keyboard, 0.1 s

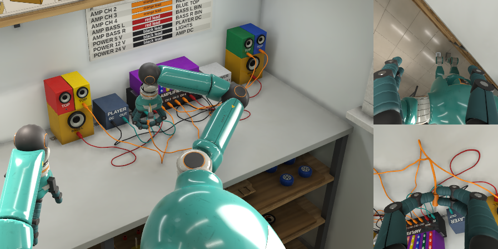R -117 1116 1636, -5 99 16, -98 -1 -20, 3, tips 0 -11 130, 12 9 130, -12 10 131. L -334 973 1023, 0 100 0, 28 0 96, 126, tips 0 75 145, 12 -74 147, -12 -74 147. Base. Camera 1231, 1 56 83, 100 -2 0

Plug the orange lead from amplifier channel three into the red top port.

R> a26 r5 s4 q3 x3
